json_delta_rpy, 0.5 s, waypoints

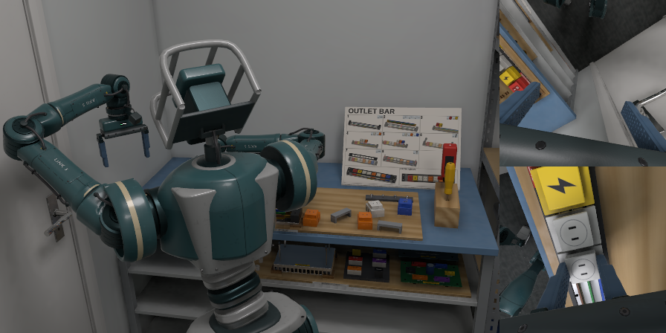R 455 -208 63, 0 0 -100, 73 -68 0, 37. L 404 103 315, 0 0 -100, 0 100 0, 110. Base. Camera -1005 458 836, 82 -44 -38, -49 -87 -6

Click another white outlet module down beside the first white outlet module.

{"right": {"position": {"x": 0.1, "y": 0.0, "z": 0.0}, "rotation": {"roll": -0.1, "pitch": 0.2, "yaw": -0.4}, "grip": 0.45}, "left": {"position": {"x": 0.0, "y": 0.1, "z": 0.4}, "rotation": {"roll": 0.0, "pitch": 0.1, "yaw": 0.0}}, "base": {"forward": 0.0, "left": -0.2, "turn_left": 0.0}}
